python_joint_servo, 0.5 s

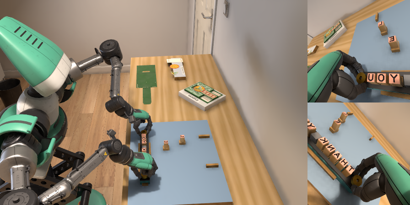R joints 126 75 -115 135 60 -56 54, 478 -188 58, 4 2 -100, 96 27 4, 20, tips 15 29 124, 24 64 125, 6 64 125, -9 40 59, -21 40 54. L joints 122 28 -108 122 65 -95 124, 479 63 59, 5 2 -100, -86 -51 -5, 19, tips 15 -28 124, 23 -63 125, 6 -61 125, -10 -40 60, -21 -39 54. Torso joints 153. Base. Camera 510 -934 899, 2 83 -56, 100 -4 -3
right.servo_j([2.196, 1.313, -2.000, 2.356, 1.054, -0.985, 0.940])
right.gripper.move(0.020)
right.move_thumb(0.015, 0.029, 0.124)
right.move_index(0.024, 0.064, 0.125)
right.move_middle(0.006, 0.064, 0.125)
right.move_ring(-0.009, 0.040, 0.059)
right.move_little(-0.021, 0.040, 0.054)
left.servo_j([2.135, 0.497, -1.888, 2.127, 1.131, -1.665, 2.163])
left.gripper.move(0.019)
left.move_thumb(0.015, -0.028, 0.124)
left.move_index(0.023, -0.063, 0.125)
left.move_middle(0.006, -0.061, 0.125)
left.move_ring(-0.010, -0.040, 0.060)
left.move_little(-0.021, -0.039, 0.054)
torso.move(0.153)
base.move(0.000, 0.000, 0.000)

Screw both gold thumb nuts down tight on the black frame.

right.servo_j([2.147, 0.911, -1.935, 2.283, 1.049, -1.680, 2.059])
right.gripper.move(0.005)
right.move_thumb(0.017, 0.043, 0.120)
right.move_index(0.023, 0.058, 0.123)
right.move_middle(0.006, 0.057, 0.122)
right.move_ring(-0.010, 0.041, 0.057)
right.move_little(-0.021, 0.041, 0.051)
left.servo_j([2.195, 0.868, -1.989, 2.277, 1.002, -0.965, 1.199])
left.gripper.move(0.004)
left.move_thumb(0.016, -0.040, 0.121)
left.move_index(0.022, -0.056, 0.123)
left.move_middle(0.006, -0.054, 0.122)
left.move_ring(-0.011, -0.042, 0.057)
left.move_little(-0.021, -0.040, 0.052)
